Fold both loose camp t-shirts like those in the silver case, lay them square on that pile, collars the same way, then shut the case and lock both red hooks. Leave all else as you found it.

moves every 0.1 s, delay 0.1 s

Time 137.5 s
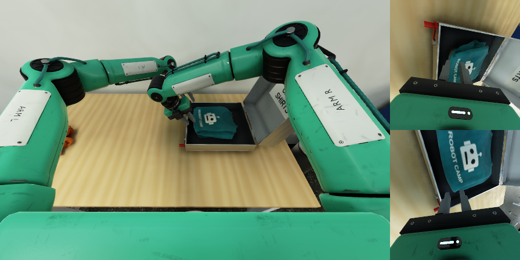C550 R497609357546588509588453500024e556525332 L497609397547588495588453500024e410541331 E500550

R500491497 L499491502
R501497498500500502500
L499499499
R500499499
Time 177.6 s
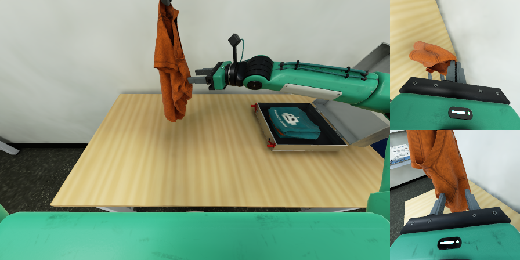C550 R498557366413526541543500590049e633542309 L484508370501577564551444566003e401482296 E500550

R491502503
R495500501
hold
hold
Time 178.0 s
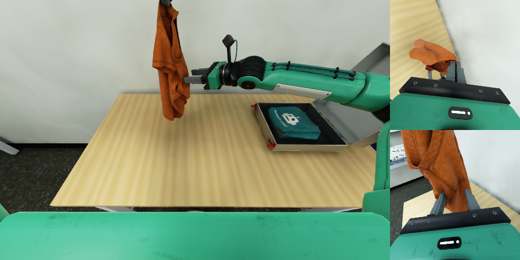C550 R495558368413526541543500590049e630544312 L484508370501577564551444566003e401482296 E500550

hold
hold
hold
hold
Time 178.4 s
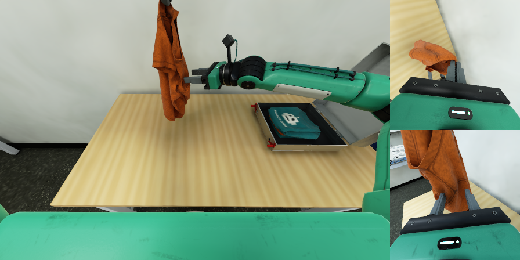C550 R495558368413526541543500590049e630544312 L484508370501577564551444566003e400482296 E500550

hold
hold
hold
hold
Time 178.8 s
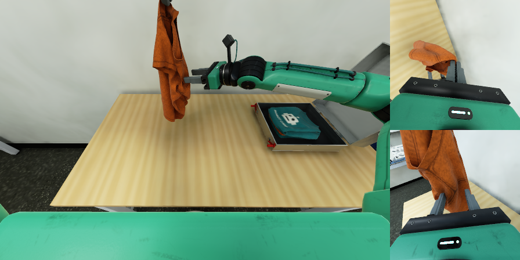C550 R495558368413526541543500590049e630544312 L484508370501577564551444566003e400482296 E500550

hold
hold
hold
hold
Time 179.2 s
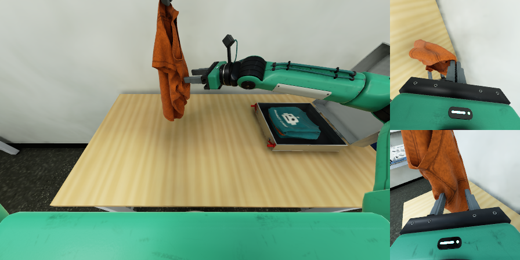C550 R495558368413526541543500590049e630544312 L484508370501577564551444566003e400482296 E500550

hold
hold
hold
hold
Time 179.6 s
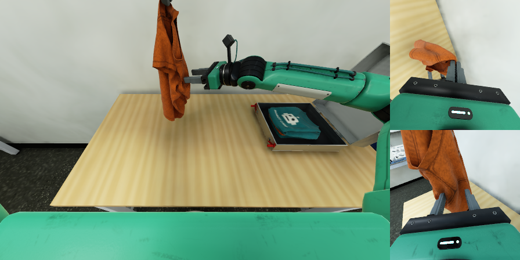C550 R495558368413526541543500590049e630544312 L484508370501577564551444566003e400482296 E500550

hold
hold
hold
hold
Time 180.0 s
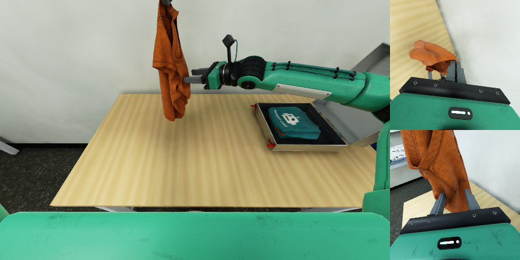C550 R495558368413526541543500590049e630544312 L484508370501577564551444566003e401482296 E500550

hold
hold
hold
R499500498500499500500
R497500498500496500500
